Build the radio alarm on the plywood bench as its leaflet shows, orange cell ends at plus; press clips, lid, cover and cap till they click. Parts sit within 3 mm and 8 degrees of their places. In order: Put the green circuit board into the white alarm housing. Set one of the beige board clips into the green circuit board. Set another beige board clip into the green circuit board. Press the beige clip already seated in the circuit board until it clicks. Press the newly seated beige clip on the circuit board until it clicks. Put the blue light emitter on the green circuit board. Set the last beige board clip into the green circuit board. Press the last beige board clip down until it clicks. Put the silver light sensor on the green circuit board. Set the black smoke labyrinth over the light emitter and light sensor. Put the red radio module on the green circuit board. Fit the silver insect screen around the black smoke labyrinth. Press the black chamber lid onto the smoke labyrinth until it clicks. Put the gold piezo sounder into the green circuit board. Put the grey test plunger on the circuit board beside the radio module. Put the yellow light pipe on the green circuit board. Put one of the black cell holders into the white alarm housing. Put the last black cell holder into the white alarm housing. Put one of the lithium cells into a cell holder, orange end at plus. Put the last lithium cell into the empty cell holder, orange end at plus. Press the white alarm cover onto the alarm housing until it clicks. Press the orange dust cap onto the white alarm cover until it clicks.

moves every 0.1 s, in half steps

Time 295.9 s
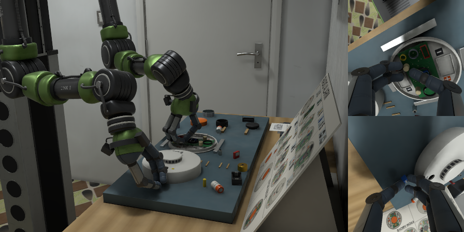C517 R487598445548586518530465589001t500489645i512511647m488504645e395546501 L503600513490599496577510563010t500514629i512485631m488489629e450541578

L499486502t500501500
L496476502500500497500m500499500
L486476499504500488500m500499500
L475484497507502480500m500499500
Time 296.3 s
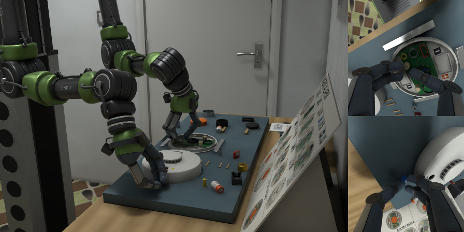C517 R487598445548586518530465589001t500489645i512511647m488504645e395546501 L503598513492600496577509563011t500515629i512486631m488488630e449541578

L475494497509500482500m500499501
L482500497m500499501
L493508500i500500499
L497514500501500498500
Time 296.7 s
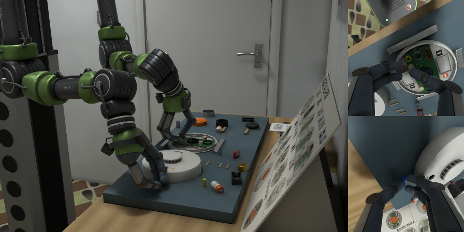C517 R487598445548586518530465589001t500489645i512511647m488504645e395546501 L500597512500600500577500563012t500515629i512486631m488487631e447541578

L502518501
L500522503
L500526503t500501502
L499530502t500502503
